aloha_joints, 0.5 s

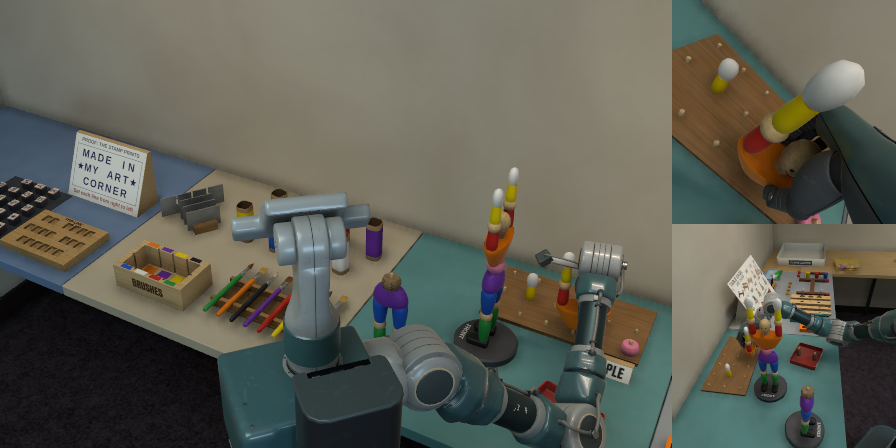R joints -10 49 54 92 40 -85 1, 343 -668 83, -2 -2 -100, 79 -61 0, 39, tips 15 20 124, 21 74 126, 4 74 125, -12 73 122, -28 71 110. Torso joints 574. Base. Camera -730 219 1187, 78 -26 -57, -32 -95 -1
[-0.175, 0.858, 0.942, 1.613, 0.703, -1.478, 0.016, 0.41, 0.015, 0.020, 0.124, 0.021, 0.074, 0.126, 0.004, 0.074, 0.125, -0.012, 0.073, 0.122, -0.028, 0.071, 0.110, 0.574, 0.000, 0.000, 0.000]

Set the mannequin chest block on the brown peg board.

[-0.165, 0.845, 0.934, 1.615, 0.713, -1.471, 0.023, 0.25, 0.015, 0.039, 0.120, 0.021, 0.063, 0.123, 0.004, 0.069, 0.124, -0.012, 0.070, 0.121, -0.028, 0.071, 0.110, 0.574, 0.000, 0.000, 0.000]
